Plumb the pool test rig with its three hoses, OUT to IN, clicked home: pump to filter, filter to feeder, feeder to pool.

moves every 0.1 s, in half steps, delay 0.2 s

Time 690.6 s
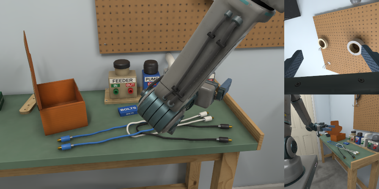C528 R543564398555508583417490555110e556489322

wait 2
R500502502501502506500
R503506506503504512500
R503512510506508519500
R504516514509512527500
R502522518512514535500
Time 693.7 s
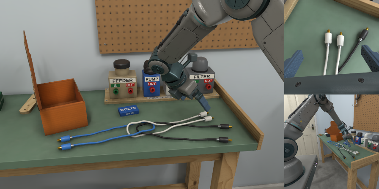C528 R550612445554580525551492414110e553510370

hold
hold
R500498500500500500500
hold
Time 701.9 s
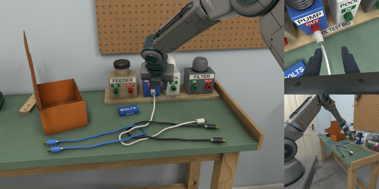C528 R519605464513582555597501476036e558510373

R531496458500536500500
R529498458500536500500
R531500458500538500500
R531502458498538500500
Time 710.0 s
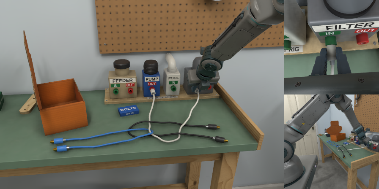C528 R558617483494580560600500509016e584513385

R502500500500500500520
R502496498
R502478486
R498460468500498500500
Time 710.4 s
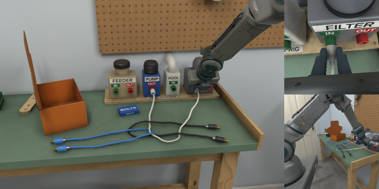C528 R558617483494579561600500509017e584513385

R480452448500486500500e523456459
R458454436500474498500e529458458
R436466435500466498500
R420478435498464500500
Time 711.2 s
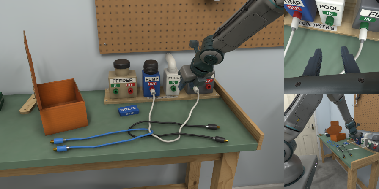C528 R541604463477580556593500538036e590501373

R411502444498462498500
R409502442498464498500
R406500441500464500500
R411502442500462500500e510528531
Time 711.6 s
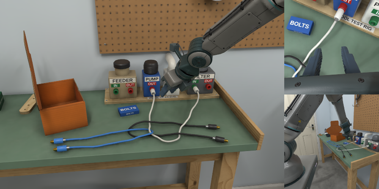C528 R524604453465580549581499559036e591502374

R411502442498462500500e511536539
R413502444498464500500e503538542
R411502442500464500500e493540541
R410502440500462500500e487546540
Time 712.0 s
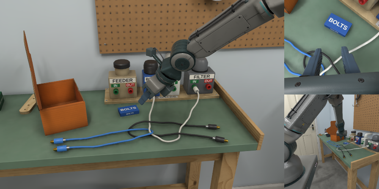C528 R502604439452580536559499581036e592507380

R411502442498462500500e481552541
R411502442498464500500e472554539
R413506442500464500500e464558538
R413510444500464500500
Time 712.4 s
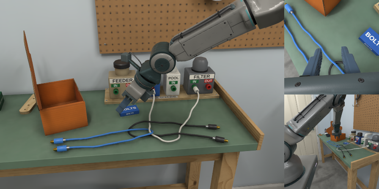C528 R482604426445581521535499594036e589517389

R413516446500462500500
R413522448500464500500
R420530453500466500500
R431534462500470500500
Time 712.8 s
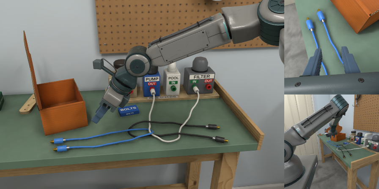C528 R464606415441581505508500600036e580530396

R451536476498476500500
R468532486500484500500
R485518496
R496506498
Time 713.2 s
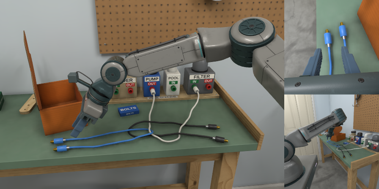C528 R449613407442581492486500599036e568544400

hold
hold
hold
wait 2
R500498500
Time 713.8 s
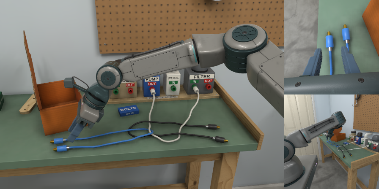C528 R447616406442581490483500599036e566547400

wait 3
R489514493498500500494
R479532488
R470540487
R473538491e470534500
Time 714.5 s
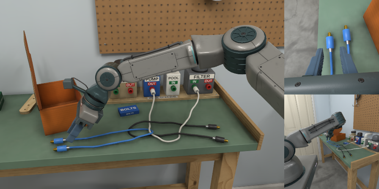C528 R446616406442581490483500599030e565548400

R479532494e476528499
R483524496
R492512497
hold
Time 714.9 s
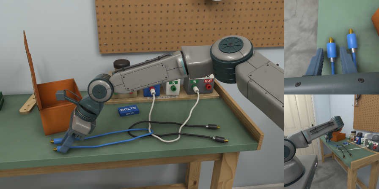C528 R440625404442581490483501599030e559554400

hold
R500498500500498500470
hold
R500500500500500500500
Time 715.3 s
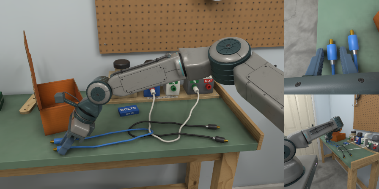C528 R439626403442581490483501599027e558555400

hold
hold
hold
R500472500500502500500
R502444502500506500500
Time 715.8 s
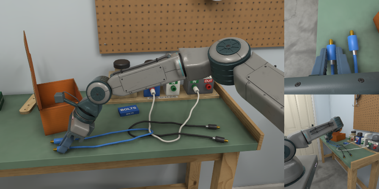C528 R439626404442581489483500598016e558555400

R515418510500516500500
R528408519500524500500
R545406527500528500500e546414482
R560414533500530500500e558418481
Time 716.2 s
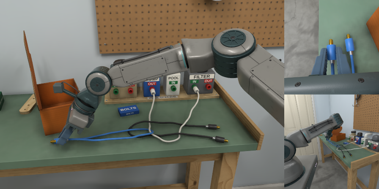C528 R440616404442581493488501599016e560547398

R573426540500530500500e564422478
R577434541500528500500e566428476
R582440543500528500500e565432472
R586446546500530500500e565436468
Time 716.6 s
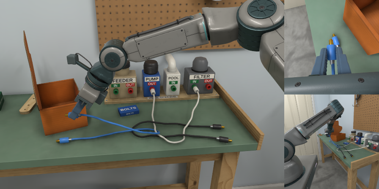C528 R452598411441581505510500600016e571529394

R592456548500530500500e564442466
R594464547500530498500e562450464
R596472547500530498500
R598480549500530500500
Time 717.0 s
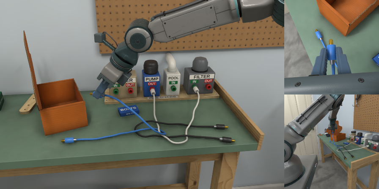C528 R471587420444581518531500595016e585515387

R600490549500530500500
R602500548500528500500
R600508547500528500500
R600516547500530498500
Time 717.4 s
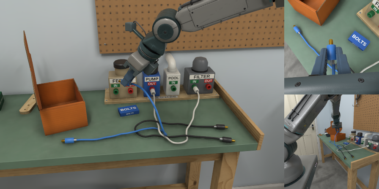C528 R492582431449581530551500586016e597506378

R600522545500530498500e523482473
R600528545500530500500e521486477
R600532547500530500500e514486480
R598532545500530500500e506488483
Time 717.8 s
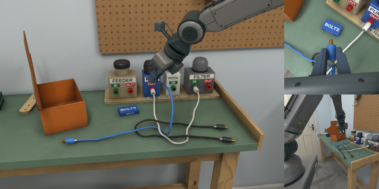C528 R513585440457581540568500573016e604501371

R598532543500530500500e502490486
R600532543500530498500e501492490
R600530543502528498500e497496494
R598532543502528500500
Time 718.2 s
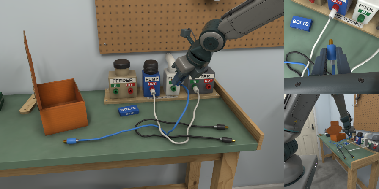C528 R534593450467581548583501556016e606498368

R596536545500530500500
R592540550500530498500
R585546554500530498500
R577548555500530500500
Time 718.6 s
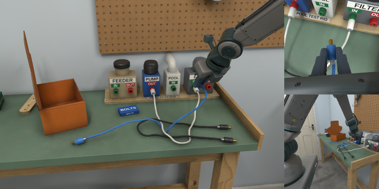C528 R555600459478581554593501537016e606498368

R556548552502526500500
R536546546502520500500
R514536537500514498500
R505528528500508500500
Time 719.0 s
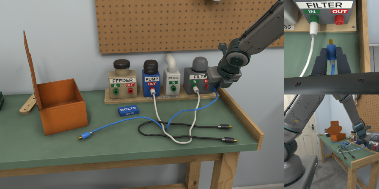C528 R570609469489581557598501518016e600503375

R502516514
hold
hold
hold
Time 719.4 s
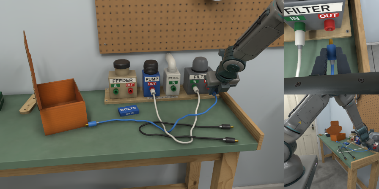C528 R573617476494581558600500510016e596508381

hold
Re506502501
R498500500
hold
hold
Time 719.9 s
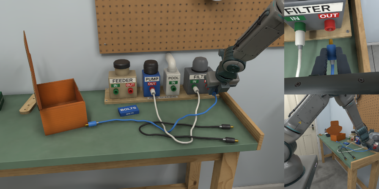C528 R573616476494581558600500510016e596508381

hold
hold
R501498510
R500496520500502498500
R501498524
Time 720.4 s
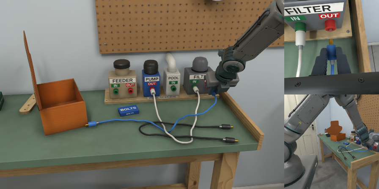C528 R573617476494581558600500510016e596508381

R499500522
R498500520
R499498522
R499500524
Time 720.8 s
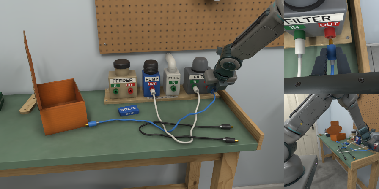C528 R573616481495581558600500509016e599511384

R498500532
R498500534
R498500536
R498500534
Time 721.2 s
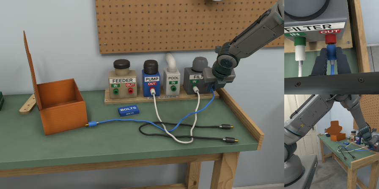C528 R572616484495582557600500509016e602514386

R498500530
R500500518
R501500506
R502500500
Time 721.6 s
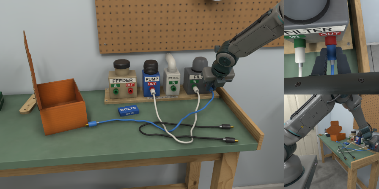C528 R572616484495583556600499509016e603516387

R502500496
R502498496
R502498496500500500500
hold
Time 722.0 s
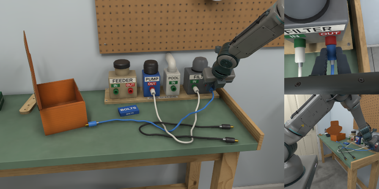C528 R572616484495581558600500509016e601514386

hold
R502500498500500500520
R502496498
R502478486
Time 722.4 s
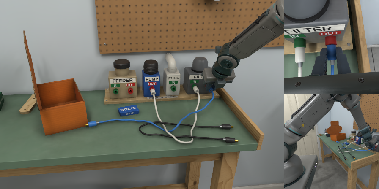C528 R572616484495581558600500509016e601514386

R498460470500498500500e517468470
R481450458500486500500
R459456457500472500500
R439468459500466500500
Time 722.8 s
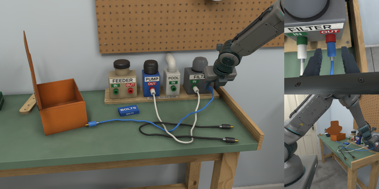C528 R573612481494581558600500510036e602510382

R427480462498464500500
R420488467498462500500
R420494471500462500500
R418498473500462500500
